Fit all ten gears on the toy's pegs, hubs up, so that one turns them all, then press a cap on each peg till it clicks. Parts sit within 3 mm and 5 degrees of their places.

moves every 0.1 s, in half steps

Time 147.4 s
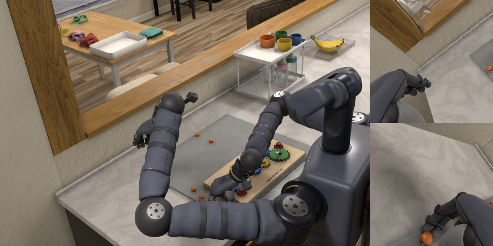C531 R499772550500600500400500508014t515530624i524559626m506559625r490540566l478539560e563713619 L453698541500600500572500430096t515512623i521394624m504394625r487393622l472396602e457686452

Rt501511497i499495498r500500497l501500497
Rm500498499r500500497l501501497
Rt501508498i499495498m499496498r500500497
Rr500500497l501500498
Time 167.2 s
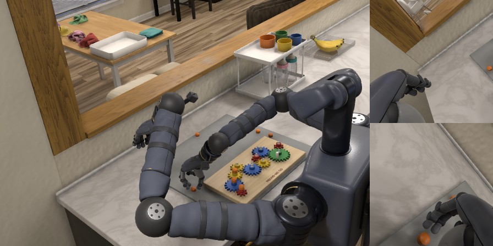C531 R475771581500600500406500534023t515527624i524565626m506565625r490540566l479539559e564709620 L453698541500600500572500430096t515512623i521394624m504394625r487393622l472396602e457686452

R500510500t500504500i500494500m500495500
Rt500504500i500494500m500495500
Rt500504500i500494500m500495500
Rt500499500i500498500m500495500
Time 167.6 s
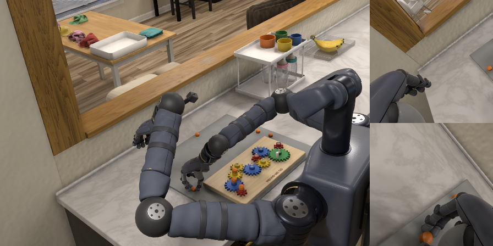C531 R475772581500600500406500534014t515531625i524559626m506559626r490540566l479539559e564710620 L453698541500600500572500430096t515512623i521394624m504394625r487393622l472396602e457686452

Rt500503499i499498499m500499499
Rt501509497i499496498m500498498r500500498l500500499
Rt501514496i499495498m500497498r500500497l500500497
Rr500500497
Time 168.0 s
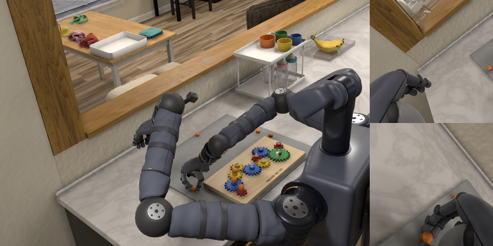C531 R475772581500600500406500534012t515532624i524558625m506559625r490540564l479539558e564710620 L453698541500600500572500430096t515512623i521394624m504394625r487393622l472396602e457686452

Rt501511497i498494498m500495498r500500497l501500497
Rr500500497
R502488500r500500497l501501498
R504474499m499495498r500500497l500500498
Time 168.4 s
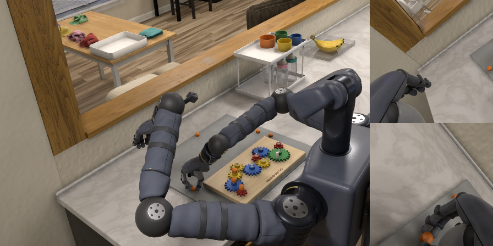C531 R475771581500600500406500534012t515532624i523558626m507559625r490540561l479540555e564710620 L453698541500600500572500430096t515512623i521394624m504394625r487393622l472396602e457686452

R513452504
R527436508r500501497l500500498
R553434517500498500500
R576444522500496500500
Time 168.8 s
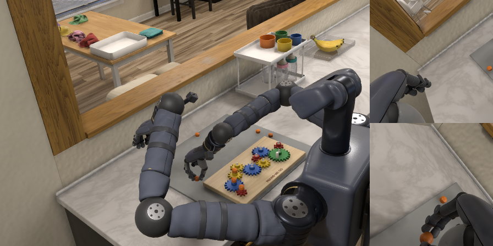C531 R481759583500600500406500533011t515532624i523558626m506559625r491541557l479540552e570703623 L453698541500600500572500430096t515512623i521394624m504394625r487393622l472396602e457686452

R593464530r499501499l500501499
R603482533500496498500
R607494534500496498500
R607498534r500502499l500501499
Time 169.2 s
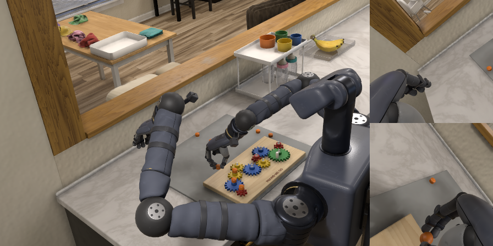C531 R502754590500600500405500531011t515532624i523558626m506559625r490541556l478541552e591701630 L453698541500600500572500430096t515512623i521394624m504394625r487393622l472396602e457686452

R607500534500498500500e626498509
R603502533500496498500e629498501
R588500526e612502493
R571500521e591504488
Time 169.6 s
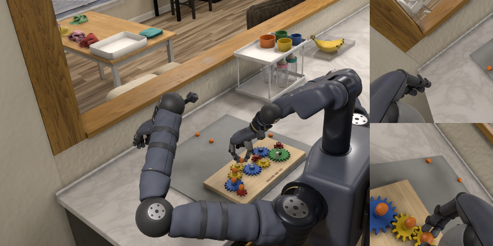C531 R524754596500600500404500529011t515532624i523558625m506559625r490543556l478542551e617701630 L453698541500600500572500430096t515512623i521394624m504394625r487393622l472396602e457687453

R549500516
R527502508
R512500502
hold
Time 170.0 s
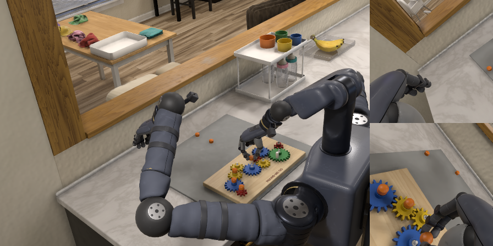C531 R531754598500600500404500529011t515532624i523558626m506559625r490543556l478542551e627702628 L453698541500600500572500430096t515512623i521394624m504394625r487393622l472396602e457686452

hold
hold
hold
R500510500
R502520498
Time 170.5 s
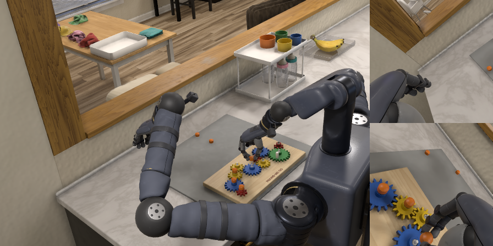C531 R531755598500600500404500529011t515532624i523558626m506559625r490543556l478542551e627702628 L453698541500600500572500430096t515512623i521394624m504394625r487393622l472396602e457686453

R503524496
R501524496
R500520498
R500514500t500510497
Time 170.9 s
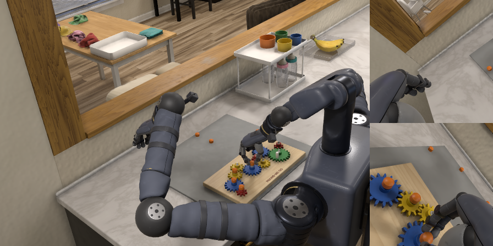C531 R531760598500600500404500529011t515532624i523558626m506559625r490543556l478542551e626704628 L453698541500600500572500430096t515512623i521394624m504394625r487393622l472396602e457686453

R500510500
R500508500
R500506500
hold
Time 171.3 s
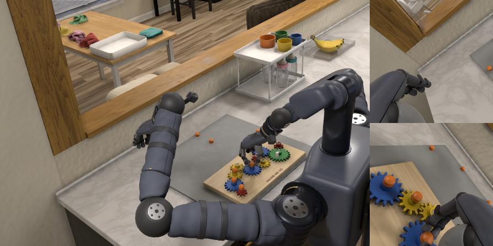C531 R531761598500600500404500529011t514532624i523558625m506559625r490543556l478542551e626704628 L453698541500600500572500430096t515512623i521394624m504394625r487393622l472396602e457686452

hold
R502500500t500508498i500496498m500497498
R502498500t500503500i500499500m500499500
R500498500t500499500i500501500m500501500
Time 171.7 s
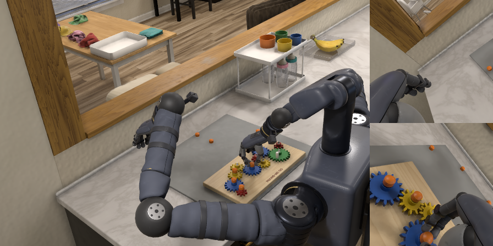C531 R531761598500600500404500529013t514531624i524559626m506559625r490543556l478542551e626704628 L453698541500600500572500430096t515512623i521394624m504394625r487393622l472396602e457686452

Rt500498500i499502500m500502500
Rt500497500i499503500m500503500
Rt500496500i500504500m500504500
Rt501492500i500511500m500510500r500498504l500498504
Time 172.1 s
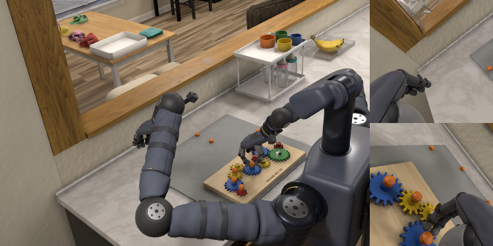C531 R531761598500600500404500529021t514527624i523563626m506563625r490543556l478542551e626704628 L453698541500600500572500430096t515512623i521394624m504394625r487393622l472396602e457686453

R500498500t501494500r500499504l500499503
R500488500r500498507l501498506
R498476500l500500503
R489466506r500500503l500500503
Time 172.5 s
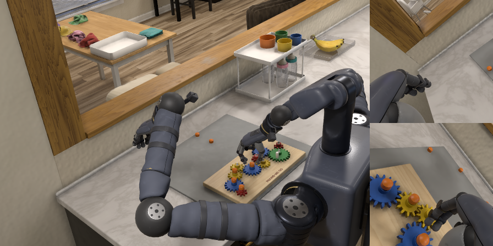C531 R531758598500600500404500529034t515523624i523571626m506571625r490540563l478540557e626703628 L453698541500600500572500430096t515512623i521394624m504394625r487393622l472396602e457686453

R472462516r500500502l500500502
R445476530500504500500r500500502
R423492543500510500500e433492513
R408508549500514500500r500500501l501500501e417490511
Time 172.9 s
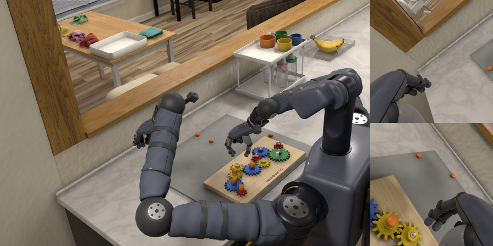C531 R518754605500600500406500533034t515522624i523571626m506571625r490541565l478540558e617701630 L453698541500600500572500430096t515512623i521394624m504394625r487393622l472396602e457686452

R404514551500516502500r500500501
R404516553500518502500
R404516553500518502500l500499501
R402518554500518502500
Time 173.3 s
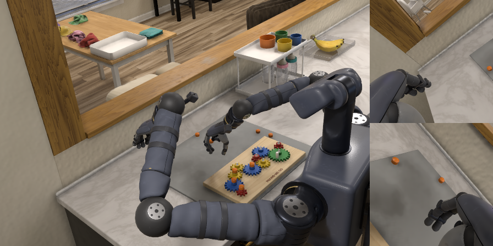C531 R498757616500600499411500545034t515522624i523571626m506571625r490540566l479539560e599701631 L453698541500600500572500430096t515512623i521394624m504394625r487393622l472396602e457686452

R402518554502518502500
R402518552502518500500
R402516552502518500500
R404518553500518502500
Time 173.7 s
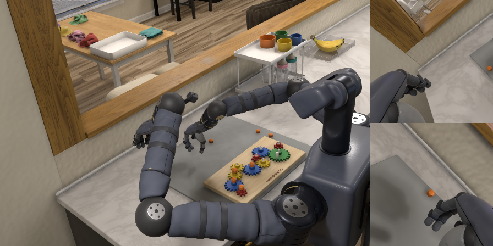C531 R477761628501600499417501556034t515522624i523571626m506571625r490540566l479539560e579704627 L453698541500600500572500430096t515512623i521394624m504394625r487393622l472396602e457686452

R406518553500518502500
R410516550502516502500
R415514546502512502500
R430512538502508502500
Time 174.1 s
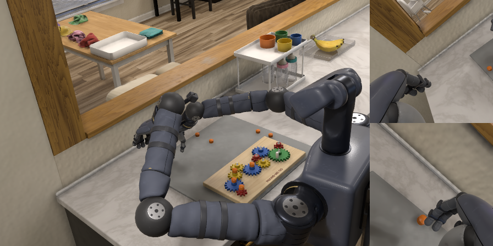C531 R458764638501600499423501564034t515522624i523571626m506571625r490540566l479539560e559707617 L453698541500600500572500430096t515512623i521394624m504394625r487393622l472396602e457686452

R446510532
R465508523
R480504513
R491500507
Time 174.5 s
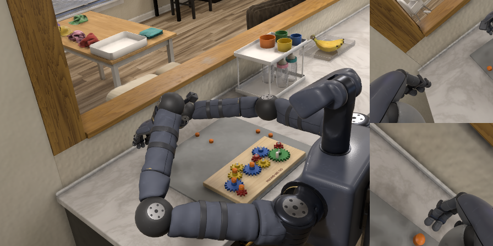C531 R451766642500600500424500565034t515522624i523571626m506571625r490540566l479539560e549709609 L453698541500600500572500430096t515512623i521394624m504394625r487393622l472396602e457686452

hold
hold
hold
R500510500t500505500i501495500m500495500
R500520500
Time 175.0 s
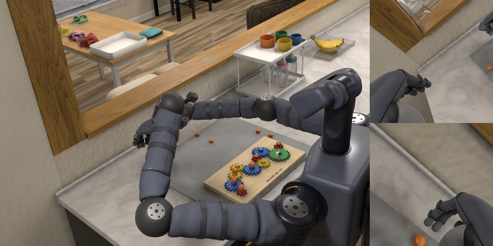C531 R451767642500600500424500565029t515525624i524569626m506568625r490540566l479539560e548710608 L453698541500600500572500430096t515512623i521394624m504394625r487393622l472396602e457686452

R500526500i500494500m500495500
R500524500t500504500i500494500m500495500
R500520500t500504500i500494500m500495500
R500510500t500504500i500494500m500495500
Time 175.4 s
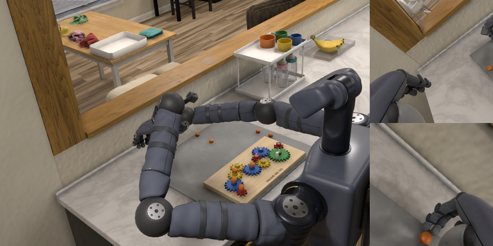C531 R451772642500600500424500565017t515530624i524561626m506562625r490540566l479539560e548712607 L453698541500600500572500430096t515512623i521394624m504394625r487393622l472396602e457686452

R500504500t500504500i500494500m500495500
Rt500504500i500494500m500495500
Rt500499500i500499499m500495500
Rt500504499i499497499m500499499l500500499
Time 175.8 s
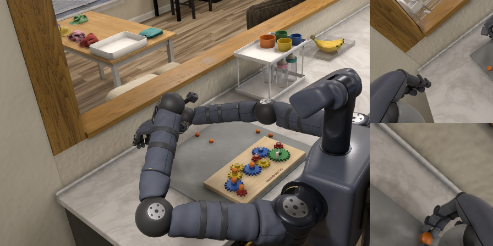C531 R451772642500600500424500565014t515530625i524558626m506558626r490540566l479539560e547713607 L453698541500600500572500430096t515512623i521394624m504394625r487393622l472396602e457686452

Rt501509497i499496498m500498498r500500498l500501498
Rt501512497i499494499m500498498r500500497l501500497
Ri499494498m500497498r500500497l501501497
Rm500496498r500500497
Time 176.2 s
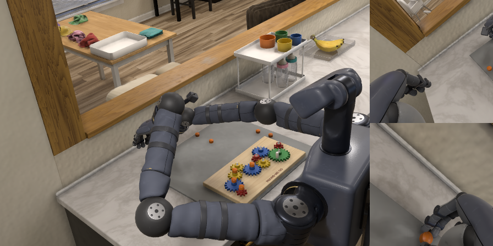C531 R451772642500600500424500565012t515532624i524558626m506559625r490540563l479540557e547713607 L453698541500600500572500430096t515512623i521394624m504394625r487393622l472396602e457686452

R500498500m500495498r500500497l501501498
R500488500t502511497i498494498r500500497l500500498
R506476497r500500497l500500498
R524462485l500500498
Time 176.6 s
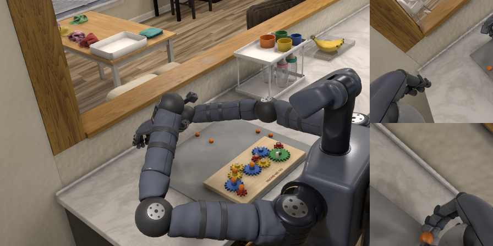C531 R452769641500600500424500565012t515532624i524558626m506558625r490540559l479540554e548711608 L453698541500600500572500430096t515512623i521394624m504394625r487393622l472396602e457686452

R547456474i499493498r500501497l500501498
R572462462t502512497l500501498
R588474452
R597482445r499501499l500501499
